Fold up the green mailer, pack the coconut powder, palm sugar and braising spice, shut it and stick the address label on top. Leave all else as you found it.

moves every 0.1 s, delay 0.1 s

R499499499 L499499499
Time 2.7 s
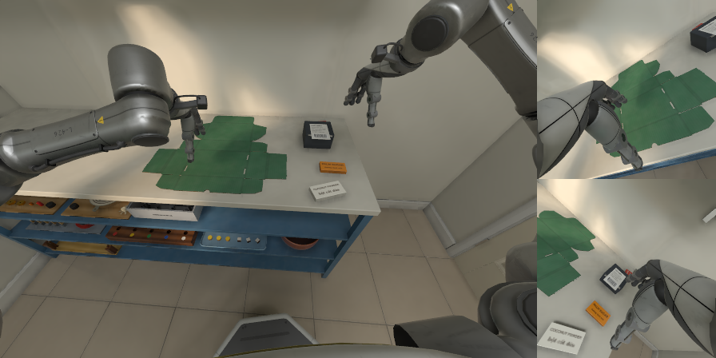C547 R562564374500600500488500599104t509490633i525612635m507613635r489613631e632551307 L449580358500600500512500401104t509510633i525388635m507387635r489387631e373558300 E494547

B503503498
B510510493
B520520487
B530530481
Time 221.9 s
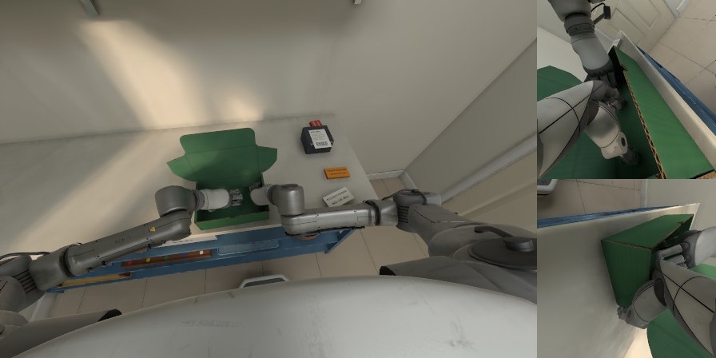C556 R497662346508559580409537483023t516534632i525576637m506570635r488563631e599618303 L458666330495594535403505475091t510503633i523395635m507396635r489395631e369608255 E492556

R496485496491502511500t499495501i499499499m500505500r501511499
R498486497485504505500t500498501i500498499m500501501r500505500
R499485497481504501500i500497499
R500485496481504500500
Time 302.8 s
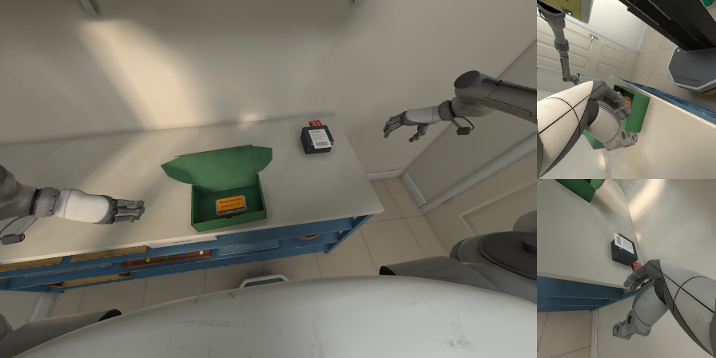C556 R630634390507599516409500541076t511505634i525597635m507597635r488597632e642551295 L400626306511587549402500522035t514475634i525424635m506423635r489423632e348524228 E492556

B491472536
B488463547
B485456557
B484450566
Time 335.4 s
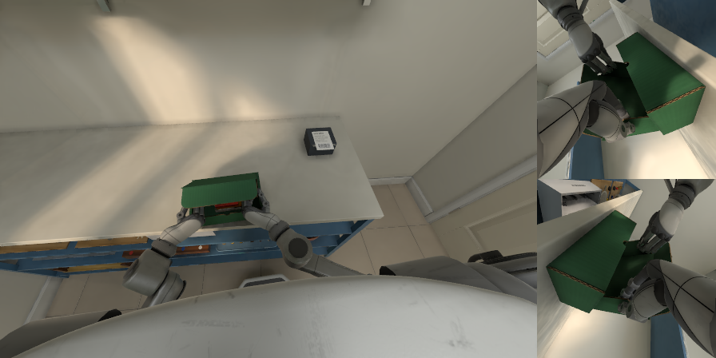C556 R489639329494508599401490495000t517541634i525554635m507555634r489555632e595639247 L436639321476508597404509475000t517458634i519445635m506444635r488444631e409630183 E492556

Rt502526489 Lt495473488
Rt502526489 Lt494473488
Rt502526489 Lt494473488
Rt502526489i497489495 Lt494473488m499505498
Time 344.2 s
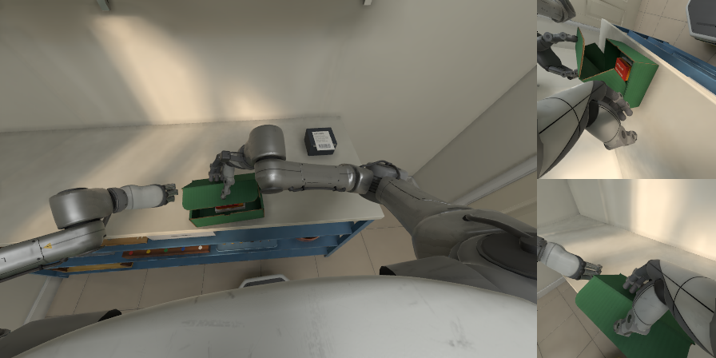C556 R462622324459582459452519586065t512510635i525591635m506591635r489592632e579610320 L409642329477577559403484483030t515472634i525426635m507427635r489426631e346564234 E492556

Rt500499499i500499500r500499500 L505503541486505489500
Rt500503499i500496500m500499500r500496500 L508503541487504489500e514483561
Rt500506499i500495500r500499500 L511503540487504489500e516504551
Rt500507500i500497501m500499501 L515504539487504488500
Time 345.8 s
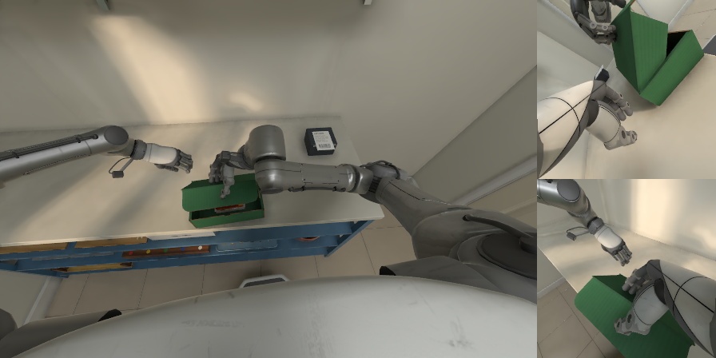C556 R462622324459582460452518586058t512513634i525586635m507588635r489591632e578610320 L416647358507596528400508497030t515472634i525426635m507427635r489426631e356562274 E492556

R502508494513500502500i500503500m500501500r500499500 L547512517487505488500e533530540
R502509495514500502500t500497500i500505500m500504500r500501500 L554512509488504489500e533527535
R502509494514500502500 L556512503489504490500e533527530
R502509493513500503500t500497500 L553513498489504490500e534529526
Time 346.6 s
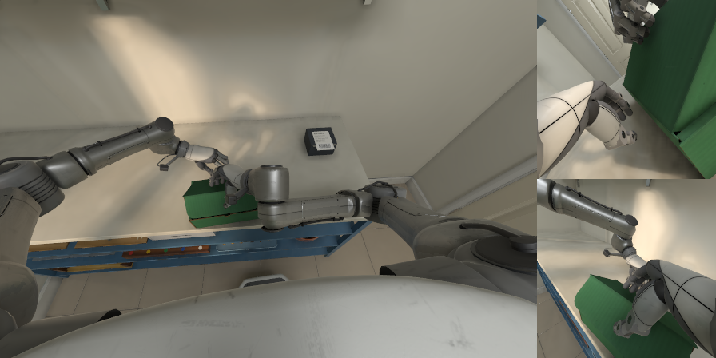C556 R462629321454588490451485586067t512508634i525591635m507592635r489592632e581620309 L450657361534594500406534501030t515472634i525426635m507427635r489426631e376582294 E492556

R500512501509500501500t500501500 L502503489
R500511502508500501500t500502500
R500511505506500501500t501503500
R500511508504500501500t501504500
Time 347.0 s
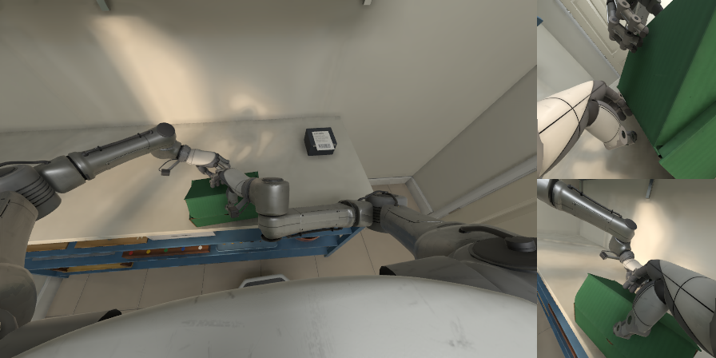C556 R462633323452588500452474584068t511507634i525591635m507592635r489592632e582624304 L451659358534594500406534501029t515472634i525427635m507427635r489426631e375582292 E492556

R500511506504500501500t501505500
R501511503506500501500
R501512498509500501500t501505500e505508487
R502512495511500502500t501505500e505510483 Li499500500
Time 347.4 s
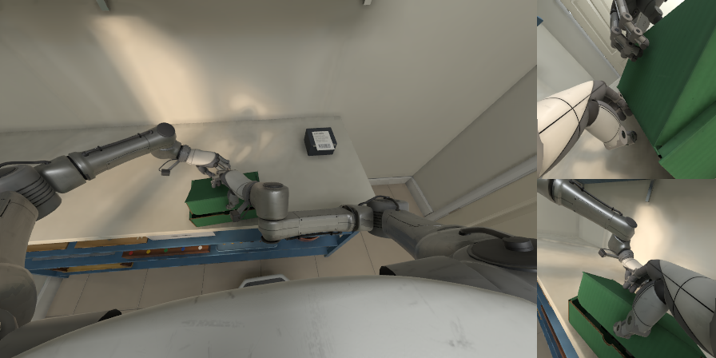C556 R462638325452587505452468582067t512508634i525591635m507592635r489592632e584626301 L451659358534594500406534501029t515472634i525427635m507427635r489426631e375583292 E492556

R502511492512500502500t501505501e505511479
R502510492510500502500t501505501e504510481
R501507497500500500500m500499500 Li500499501
R500504503489500499500 Li501499501
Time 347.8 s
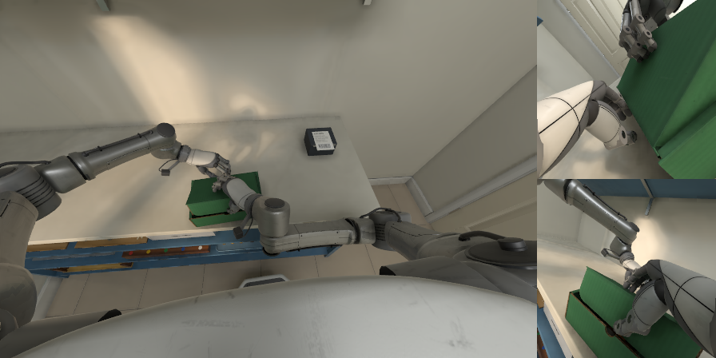C556 R462642322450585517453457577066t512510634i525592635m507593635r489592632e585630294 L451659358534594500406534501029t515472634i524427635m507427635r489426631e375582292 E492556

R499502506483500498500
R499504504481500497500m499496500
R501504498482500496500e497487520
R502505492482499496500t501506499m499496500e499489516
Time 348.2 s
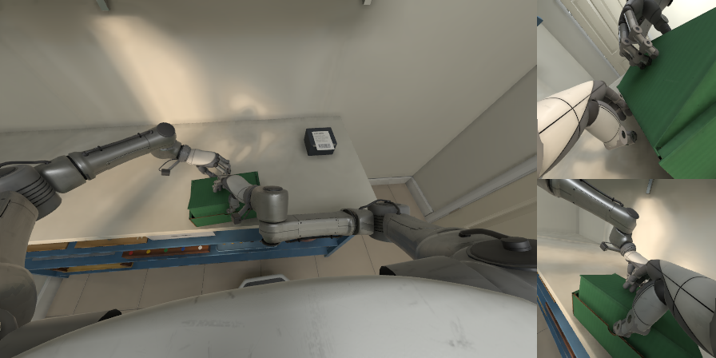C556 R462642323452588498452476585068t512508634i525592635m507593635r489594631e584627299 L451658358534594500406534501030t515472634i525426636m507427635r489426631e375582293 E492556

R502509489482499497500r499496500e499491512 Li501500499
R502510489482500497500
R502507493488500498500t500498500m500501500r499493500
R501501497t499496500 L500498499
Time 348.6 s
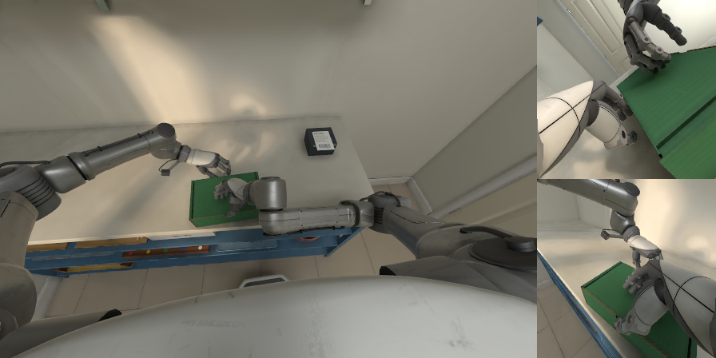C556 R463645319456587477451499587060t513514633i525592636m506590635r489594631e584624303 L451659358534594500406534501029t515472634i525427635m507427635r489426631e375582292 E492556

R501491498m500502500r499494500 L495494504
R501481498 L489489509
R500473499r500499500 L487486512i499500500
R501473499r501502500 L487488512
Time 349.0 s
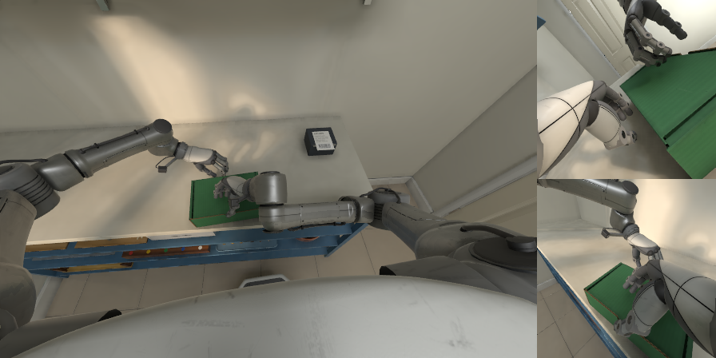C556 R463640318456586475451500587065t512511633i525592636m506592635r488589631e583622305 L448656361534594500406534501030t515472634i526426635m507427635r489426631e375582292 E492556

R501482500r501503500 L493492507
L498496502
hold
L501499499500500500500
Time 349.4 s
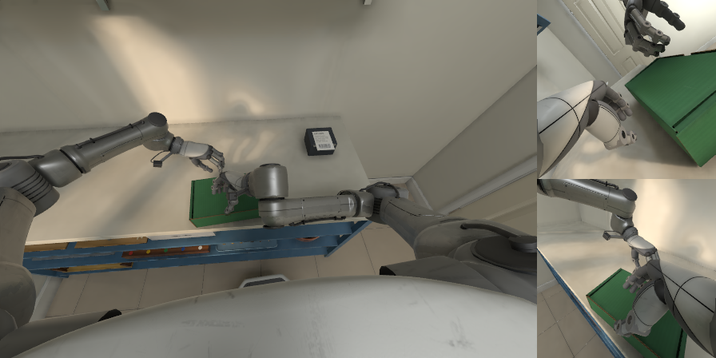C556 R463635318456586475451501587065t512511633i525592636m506592635r489592631e582620309 L445653363534594500406534501030t515472634i525426635m507427635r489426631e375580293 E492556

hold
R504498500t500502500i500499500m500498500r500498500
R521493506t501506500i500495500m500495500r500494500e522488504
R540488513t501509501i500492500m500492500r500491500e542479503
R551486517t502510501i500490500m500490500r500490500e553473500
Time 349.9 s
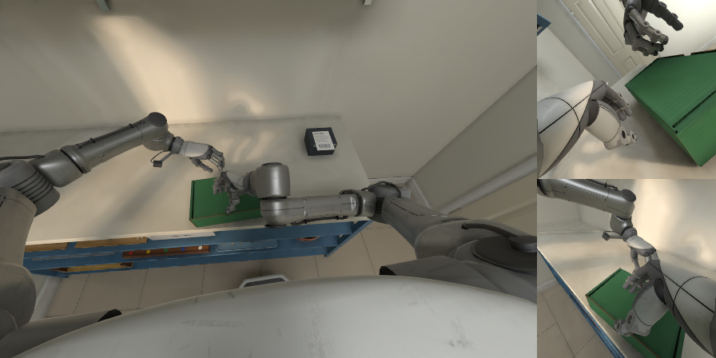C556 R466634319456586475451501587061t512513634i525590636m506590635r489589631e586618309 L446654363534594500406534501030t515472634i525426635m507427635r489426631e376580293 E492556

R553485518t502510500i500489500m500489500r500490500e555469497 L502497499t500497500m500501500r500501500
R552485518t500501500i500496500m500497500r500495500e554465494 L501487497t501494500i500504500m500505500r500505500
R551485518t500507498i500495499m500498499r500495500e553462491 L501475494
R551485517t500499500i500498500m500499500r499500500e551458488 L501470490i500504500m500504500r500505500e488480496
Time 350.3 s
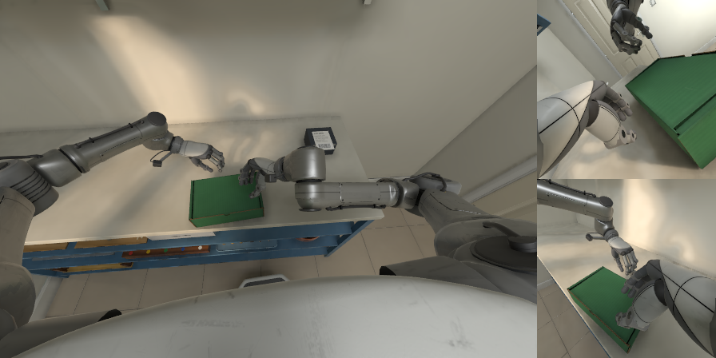C556 R486628327456586475451500587038t514524634i525578636m506578635r489577631e607606308 L445652363534594499406534501025t515469634i525427635m507428635r489428631e374579293 E492556

R548485515t500502500i500496500m500496500r500497500 L501473485499499501500i500504500m500502500
R530490510t500502501m500496501 L499479479498498503500t500495499i500502500
R511496503t500507499i500496499m500499500 L497487474497496505500t500499500i500500501
Rt501518496i499490498m500496499 L495493471497496505500i500501500
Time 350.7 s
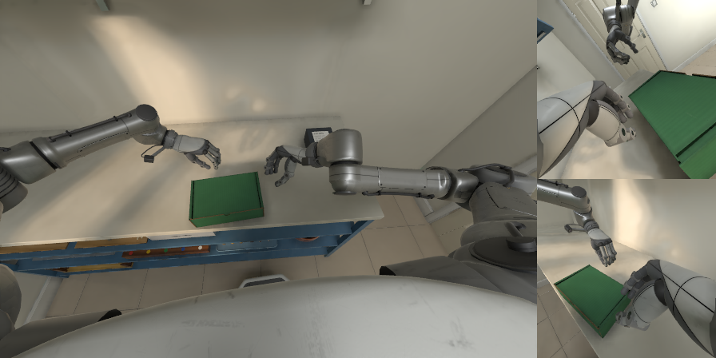C556 R504623334456586475451500587033t514526634i525574635m506575635r489575631e625591303 L445641358532595499405532499017t516465634i525432635m507432635r489432631e367571289 E492556

Rt500499500i500501500m501500500 L495495469497496505500i500501500e486480487
Rt500504500i500499500m500497500 L496496469497496505500t500501500
Rt498491502i501505501m500501501 L497496469497495506500
Rt499495501 L497497469496496506500
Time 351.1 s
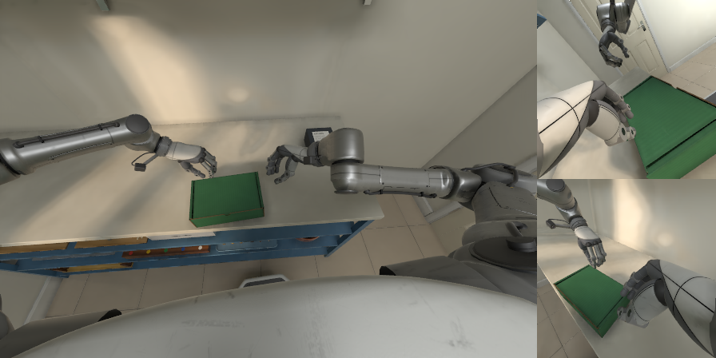C556 R505623334456586475451501587023t516533633i524571635m507573635r489574631e626591303 L443639345524597497403524492016t516465634i525433635m507433635r489432631e361562283 E492556

Rm500501500 L496497469496496506500
L496497469497496505500
L497497471497496505500e492481489
L498498481
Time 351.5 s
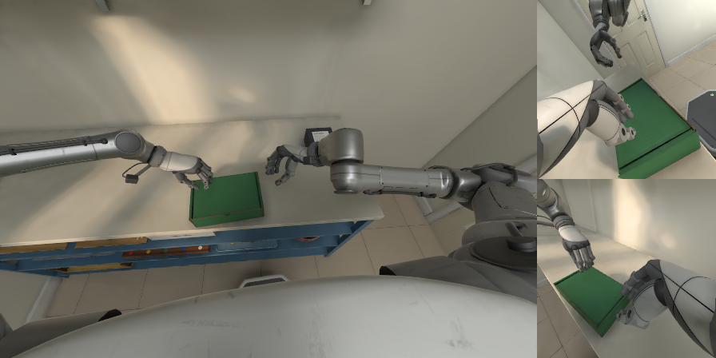C556 R505623334456586475451501587029t515528634i525573635m506574635r489574631e625591303 L441638333516598493402515485017t516466634i525433635m507433635r489432631e356554277 E492556

L500498493
hold
hold
hold
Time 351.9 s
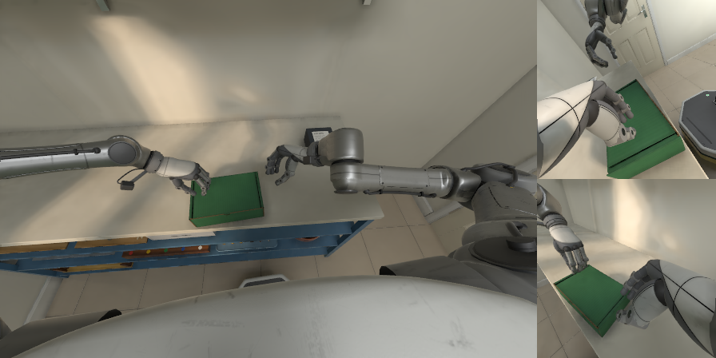C556 R505623334456586475451501587029t515528634i525573635m506574635r489574631e625591303 L441638328514599492402512483017t516466634i525433635m507433635r489432631e355551275 E492556

hold
L500499498
R500500498 L499499498
hold
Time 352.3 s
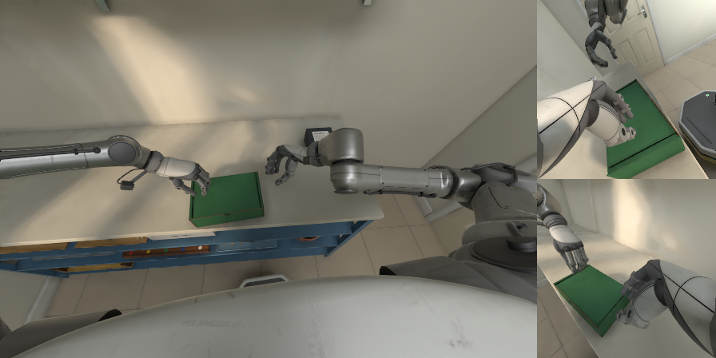C556 R505623334456586475451501587029t515528634i525573635m506574635r489574631e625591303 L441638328514599492402512483017t516466634i525433635m507433635r489432631e355551275 E492556

hold
R501499499
hold
R500498499
R496496502502499502500
R489493506506498506500e492516497
R483488512510497510500e487529491
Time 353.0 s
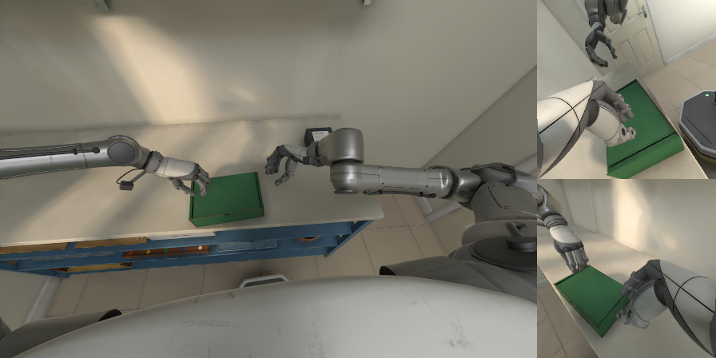C556 R504622334456586475451499587029t515528634i525573635m506574635r489574631e625591303 L441638328514599492402512483017t516466634i525433635m507433635r489432631e355551275 E492556

R479482518515497513500e481539487
R479478526519498515500e475546482
R484475533523501517500e469554473
R496475540526506517500e464559462
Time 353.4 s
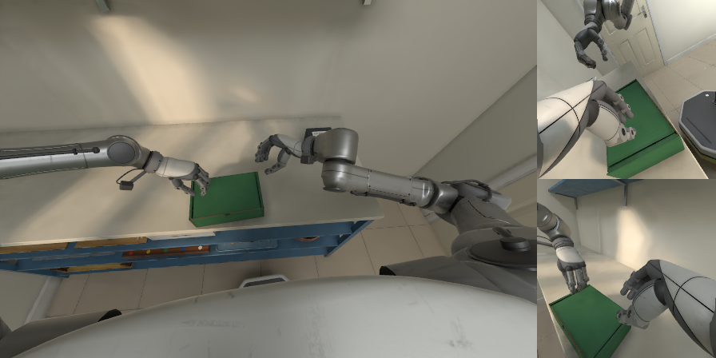C556 R495615342442581489449475582029t515528634i525573635m506574635r489574631e618605298 L441638328514599492402512483017t516466634i525433635m507433635r489432631e355551275 E492556

R512479545528512515500e459560453
R530488548528518512500e453558445
R548500548527524507500e448553438
R564516543524528502500e445546434
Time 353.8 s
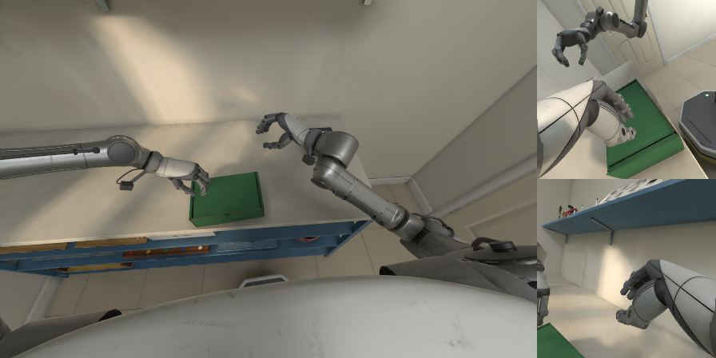C556 R498606362428564526469437571029t515528634i525573635m506574635r489574631e603628281 L441638328514599492402512483017t516466634i525433635m507433635r489432631e355551275 E492556

R577531533520531496500e443537433
R584543520515533491500e443528435
R584551506510532487500e444519440
R577554493505528486500e448511447
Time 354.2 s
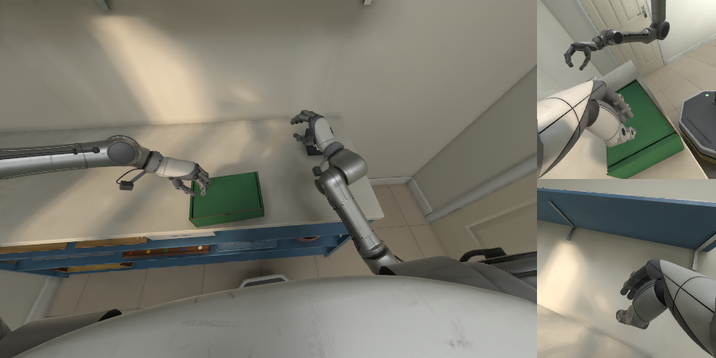C556 R528616379450553568492418557029t515528634i525573635m506574635r489574631e584643255 L441638328514599492402512483017t516466634i525433635m507433635r489432631e355551275 E492556

R566551485501524486500
R552542483499519488500
R536531485498513491500
R520517490499508494500
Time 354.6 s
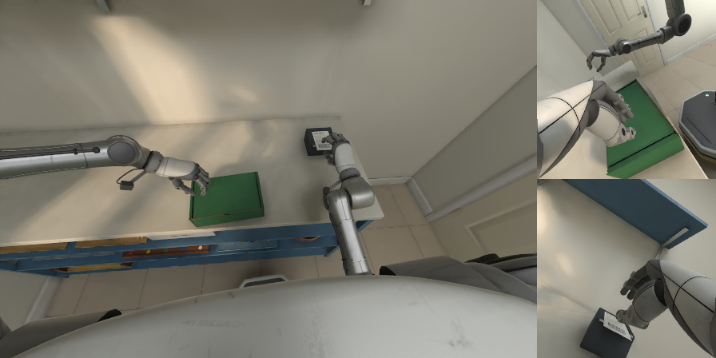C556 R557636376485556582496417556029t515528634i525573635m506574635r489574631e568646236 L441638328514599492402512483017t516466634i525433635m507433635r489432631e355551275 E492556

R508506496
hold
hold
hold
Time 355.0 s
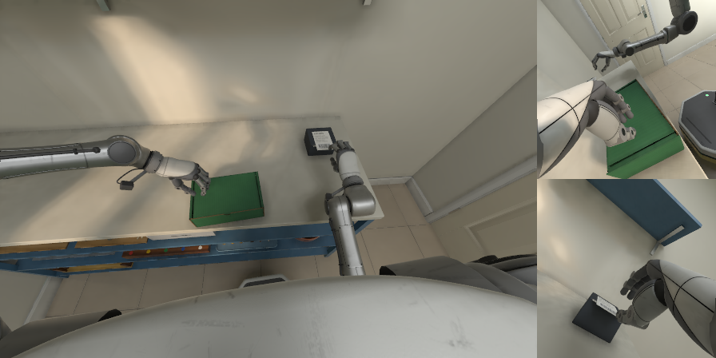C556 R563641373493557582495418557029t515528634i525573635m506574635r489574631e564646233 L441638328514599492402512483017t516466634i525433635m507433635r489432631e355551275 E492556

R500509508
R500519518
R499522524
R499519524 L501500500
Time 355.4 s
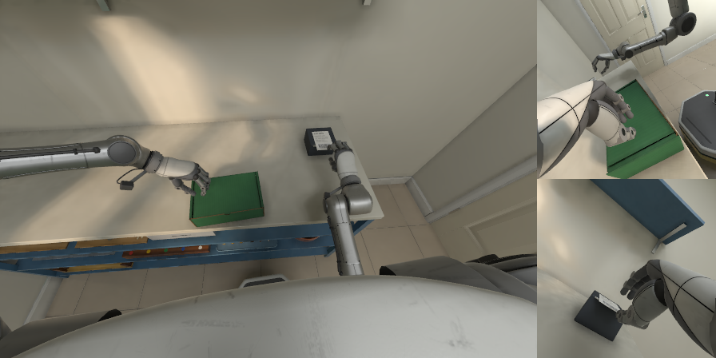C556 R562645377493557582495418557029t515528634i525573635m506574635r489574631e563646236 L441638328514599492402512483017t516466634i525433635m507433635r489432631e355551275 E492556

R499513521500499500500
R500506517
R500502516
R499500515
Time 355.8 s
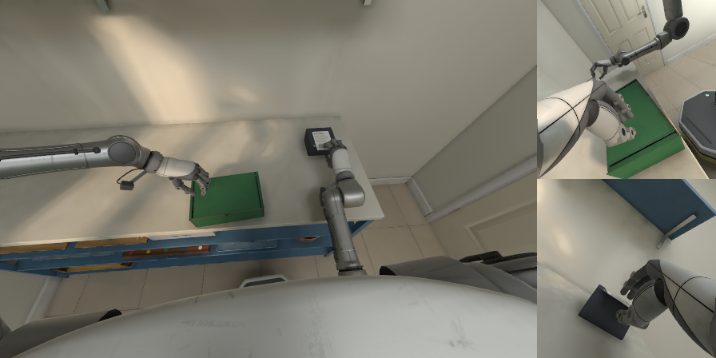C556 R562651386493557582494418557029t515528634i525573635m506574635r489574631e563646245 L441638328514599492402512483017t516466634i525433635m507433635r489432631e355551275 E492556

R499499510
hold
hold
Rt500502500i500499500m500499500r500499500
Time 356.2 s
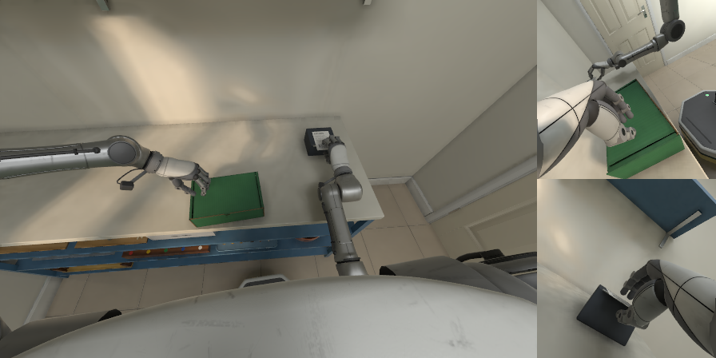C556 R561651390493557582494418557029t515528634i525573635m506574635r489574631e562646249 L441638328514599492402512483017t516466634i525433635m507433635r489432631e355551275 E492556

Rt501505500i500496500m500495500r500496500
Rt501505500
Rt501504500i500496500m500495500r500496500
Rt501504500i500496500m500495500r500496500
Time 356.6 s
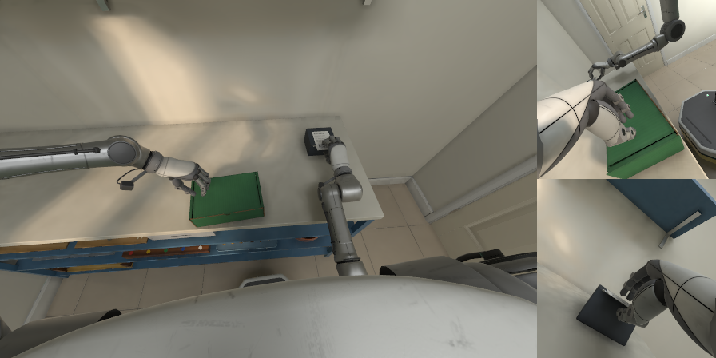C556 R561651390493557582495418557022t516532634i525570635m506570635r489571631e562646249 L441638328514599492402512483017t516466634i525433635m507433635r489432631e355551275 E492556

Ri500496500m500495500r500496500
Rt501504500i500496500m500495500r500496500
Rt501504500i500496500m500495500r500496500
Ri500496500m500495500r500496500
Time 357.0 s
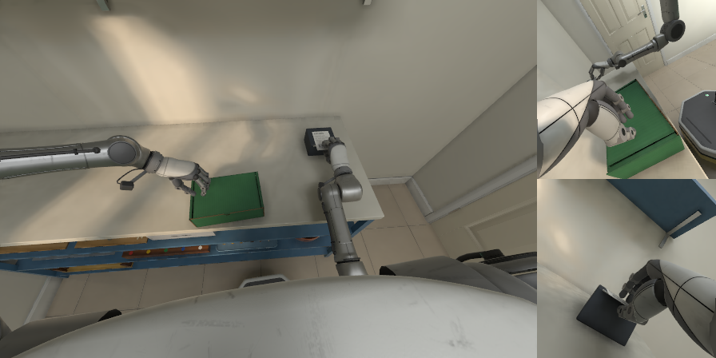C556 R561651390493557582495418557012t516536634i525565635m506564635r489566631e562646249 L441638328514599492402512483017t516466634i525433635m507433635r489432631e355551275 E492556

Rt501504500i500495500m500495500r500496500
Ri500495500m500495500r499496500
Rt500499500i500495500m500500499r499496500
R501500500t500501500m500498499r500495500
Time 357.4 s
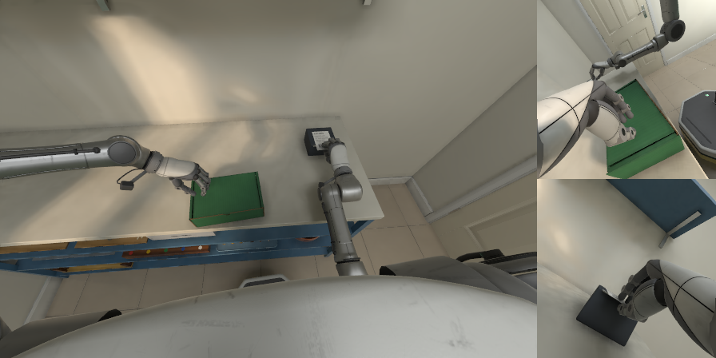C556 R561651390493557582495418557004t517539635i525560635m506559636r489561631e562646249 L441638328514599492402512483017t516466634i525433635m507433635r489432631e355551275 E492556

Rt501506498i499499499m500497498r500494500
Rt501508498i499499499
Rm500497499
Rt501506498
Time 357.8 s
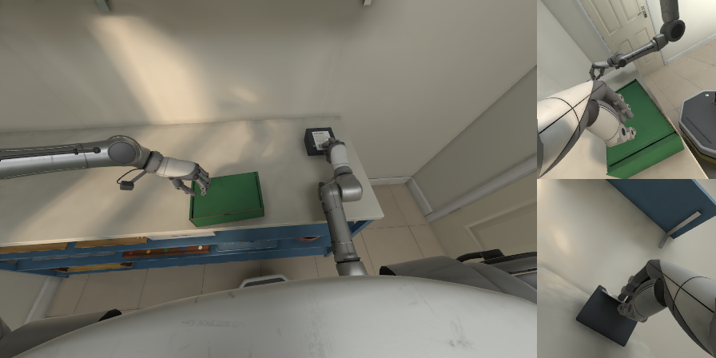C556 R561651391493557582495418557003t517540634i525558635m507559635r488555632e562646249 L441638328514599492402512483017t516466634i525433635m507433635r489432631e355551275 E492556

Rt500506498i500498499
Rt500505499
R501500499t500505499
R501494499
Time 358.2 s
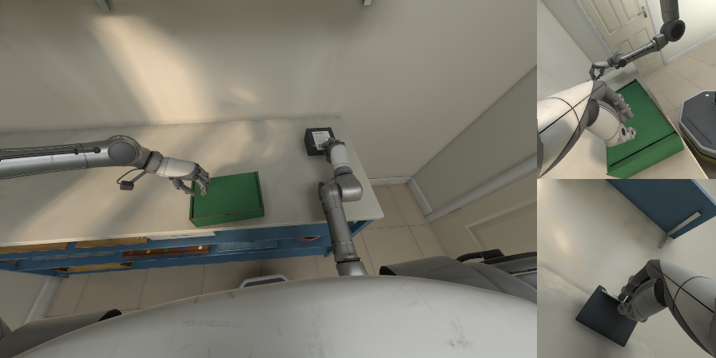C556 R561651391493557582494418557002t517540634i525558635m507559636r488555632e562646249 L441638328514599492402512483017t516466634i525433635m507433635r489432631e355551275 E492556

R501488500
R501483500t500505499
R501482498t500504499i499498500r501497499
R501480497t500503499m500498500r500499500
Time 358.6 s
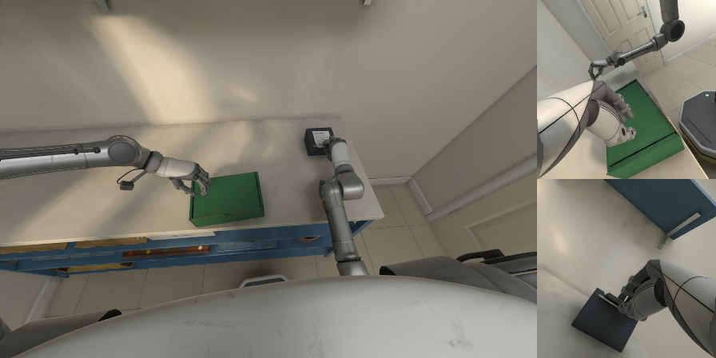C556 R561647391493557582495418557000t517543634i525557635m507557635r488554631e563646249 L441638328514599492402512483017t516466634i525433635m507433635r489432631e355551275 E492556

R501477496t499503499
R501473496t499503499i500498499m500498499
R501471495t499503499r500499500
R501470495t499503499
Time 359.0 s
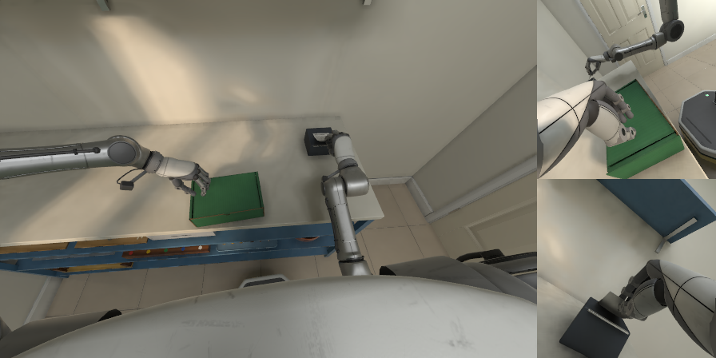C556 R561638390493557582495418557000t517543634i524557635m507556635r488553631e564646250 L441638328514599492402512483017t516466634i525433635m507433635r489432631e355551275 E492556

R501471495t499503499
R501481497t499503499
Rt499503499r500499500
R501499499t499503499
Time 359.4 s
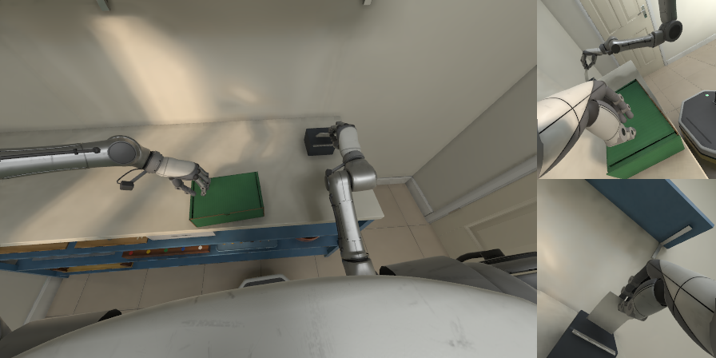C556 R561627388493557582495418557000t517543634i525557635m507556635r488552631e566646251 L441638328514599492402512483017t516466634i525433635m507433635r489432631e355551275 E492556

Rt499503499
R499499498500499500500t499503499
R493496493500493500500t499503499
R487493486500486500500t499503499i499498499
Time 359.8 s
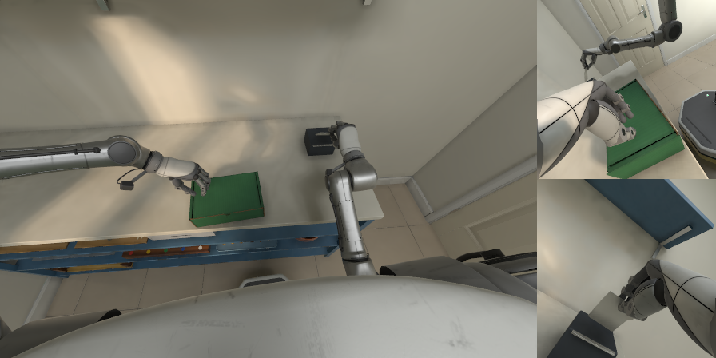C556 R561627388492557582494418557000t517543634i525557635m507556635r488551631e567646250 L441638328514599492402512483017t516466634i525433635m507433635r489432631e355551275 E492556

R484492483500482500500t499503499
R483492482500480501500t499503499
R482492483500480501500t499503499
R482492483500480501500t498503499
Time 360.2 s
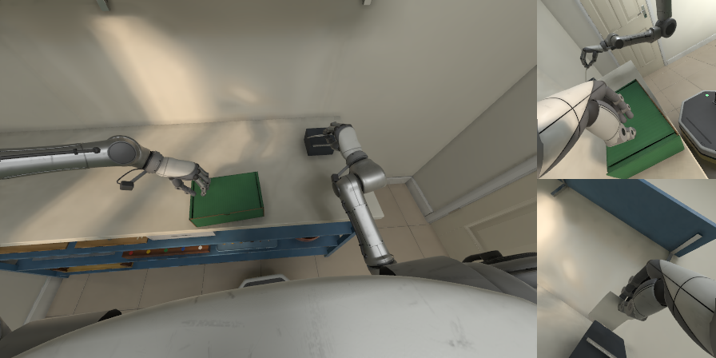C556 R554624382475557578482418554000t517543634i524557635m507556635r488551631e589642248 L441638328514599492402512483017t516466634i525433635m507433635r489432631e355551275 E492556

R481492483500480500500t498503499m500499500
R481494483500480500500t498503499
R480495482500480500500t498503499
R479496481499480500500t498503499
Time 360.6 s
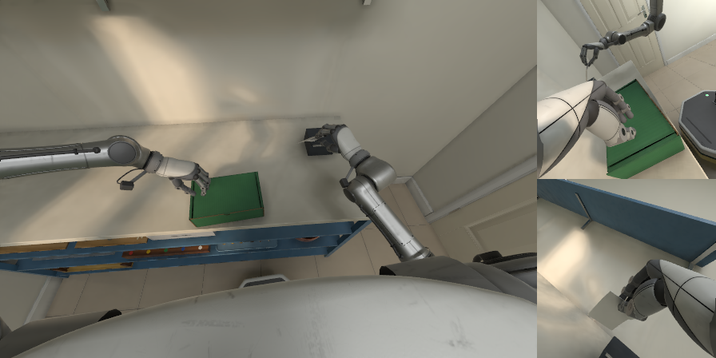C556 R545621375455557568468418547000t517543634i524557635m507556635r488551631e613630252 L441638328514599492402512483017t516466634i525433635m507433635r489432631e355551275 E492556

R477498481499480500500t498503499
R475499481500480501500t498503499
R475500481500480501500t498503499i500498500
R475500481500480500500t498503499
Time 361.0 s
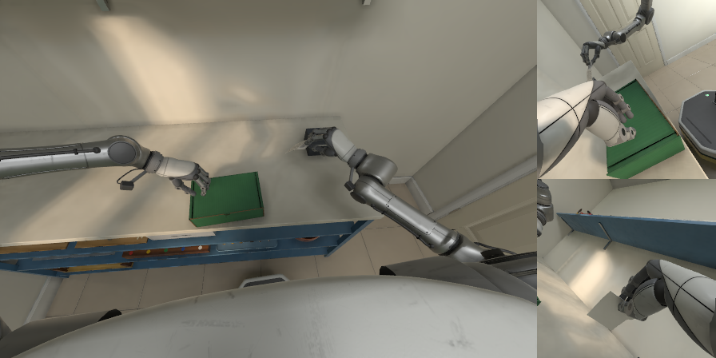C556 R535621367438557554456418537000t517543634i524557634m507556635r488551631e629614262 L440638328514599492402512483017t516466634i525433635m507433635r489432631e355551275 E492556

R475500481499480500500t498503499
R475500481499480500500t498503499m499498499e511455548
R475500481500480500500t498504499e504459548
R475500481500480500500t498504499
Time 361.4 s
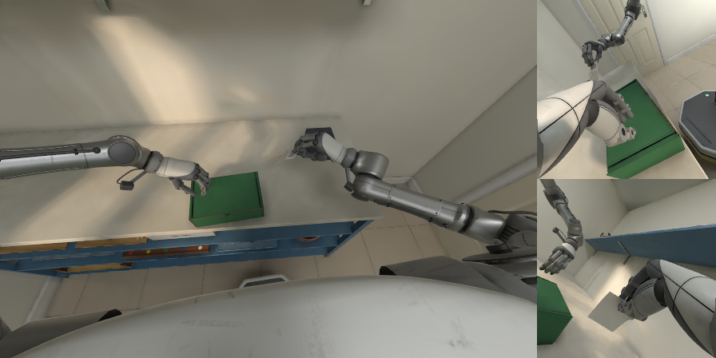C556 R524621358426557535448418524000t517542634i524556635m507556635r488551631e636597278 L440638328514599492402512483017t516466634i525433635m507433635r489432631e355551275 E492556

R475500481500480500500t498504499
R474500481499480499500t498504499i500498499
R474500481499480499500t498504499
R473500481500480499500t498504499
